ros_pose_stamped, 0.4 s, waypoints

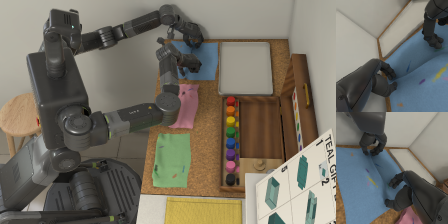R 598 134 16, 2 9 -100, 99 10 3, 38, tips 15 20 125, 24 72 126, 6 74 126, -10 40 66, -22 39 60. L 685 286 15, 8 11 -99, -91 42 -3, 11, tips 16 -35 122, 23 -61 124, 6 -60 124, -10 -40 59, -21 -40 54. Base. Camera 114 -1193 1433, 17 62 -77, 93 -36 -8
right_pose: {position: {x: 0.5975, y: 0.1335, z: 0.0162}, orientation: {x: -0.670, y: -0.741, z: -0.041, w: 0.025}}
right_gripper: {position: 0.0383}
right_thumb: {thumb_x: 0.0146, thumb_y: 0.0201, thumb_z: 0.1250}
right_index: {index_x: 0.0238, index_y: 0.0723, index_z: 0.1255}
right_middle: {middle_x: 0.0064, middle_y: 0.0744, middle_z: 0.1261}
right_ring: {ring_x: -0.0098, ring_y: 0.0401, ring_z: 0.0660}
right_little: {little_x: -0.0215, little_y: 0.0392, little_z: 0.0596}
left_pose: {position: {x: 0.6848, y: 0.2858, z: 0.0153}, orientation: {x: -0.540, y: 0.839, z: 0.025, w: 0.065}}
left_gripper: {position: 0.0109}
left_thumb: {thumb_x: 0.0155, thumb_y: -0.0349, thumb_z: 0.1222}
left_index: {index_x: 0.0231, index_y: -0.0611, index_z: 0.1240}
left_middle: {middle_x: 0.0063, middle_y: -0.0605, middle_z: 0.1239}
left_ring: {ring_x: -0.0096, ring_y: -0.0401, ring_z: 0.0593}
left_little: {little_x: -0.0211, little_y: -0.0400, little_z: 0.0537}
base: {forward: 0.0000, left: 0.0000, turn_left: 0.000}

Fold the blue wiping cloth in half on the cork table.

right_pose: {position: {x: 0.5975, y: 0.1335, z: 0.0122}, orientation: {x: -0.668, y: -0.743, z: -0.038, w: 0.019}}
right_gripper: {position: 0.0450}
right_thumb: {thumb_x: 0.0129, thumb_y: 0.0135, thumb_z: 0.1256}
right_index: {index_x: 0.0239, index_y: 0.0724, index_z: 0.1252}
right_middle: {middle_x: 0.0064, middle_y: 0.0762, middle_z: 0.1265}
right_ring: {ring_x: -0.0098, ring_y: 0.0406, ring_z: 0.0658}
right_little: {little_x: -0.0212, little_y: 0.0394, little_z: 0.0594}
left_pose: {position: {x: 0.6856, y: 0.2856, z: 0.0146}, orientation: {x: -0.544, y: 0.836, z: 0.022, w: 0.066}}
left_gripper: {position: 0.0366}
left_thumb: {thumb_x: 0.0151, thumb_y: -0.0216, thumb_z: 0.1241}
left_index: {index_x: 0.0236, index_y: -0.0730, index_z: 0.1250}
left_middle: {middle_x: 0.0063, middle_y: -0.0718, middle_z: 0.1249}
left_ring: {ring_x: -0.0096, ring_y: -0.0400, ring_z: 0.0659}
left_little: {little_x: -0.0210, little_y: -0.0389, little_z: 0.0589}
base: {forward: -0.0001, left: 0.0000, turn_left: 0.000}
